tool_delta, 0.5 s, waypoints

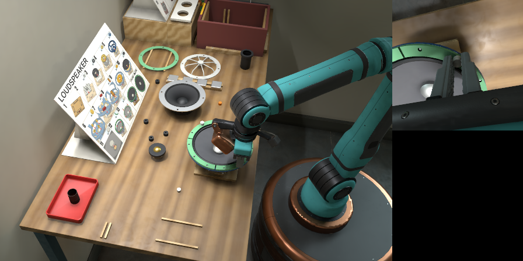R 158 916 726, 0 100 0, -18 0 -98, 12. Base. Camera 1848, 2 73 68, 100 -3 0

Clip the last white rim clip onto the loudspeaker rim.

R500500495500500500516 B500500500
